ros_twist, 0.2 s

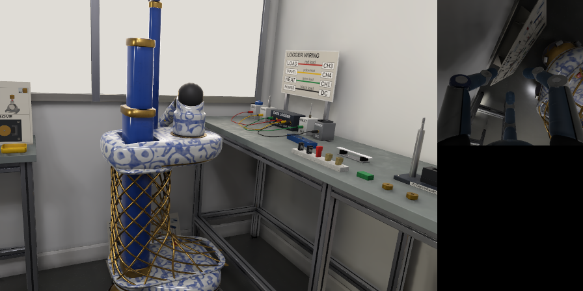R -5 469 466, -1 0 -100, -1 -100 0, 52, tips 0 -34 147, 29 17 146, -30 17 147. Base. Camera -535 -1439 1190, 45 86 -23, 89 -44 7

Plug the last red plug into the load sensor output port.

twist: {linear: {x: -0.002, y: 0.000, z: -0.087}, angular: {x: 0.00, y: 0.00, z: 0.00}}
gripper: {position: 0.052}
thumb: {thumb_x: 0.000, thumb_y: 0.000, thumb_z: 0.000}
index: {index_x: 0.000, index_y: 0.000, index_z: 0.000}
middle: {middle_x: 0.000, middle_y: 0.000, middle_z: 0.000}
cmd_vel: {linear: {x: 0.000, y: 0.000}, angular: {z: 0.00}}
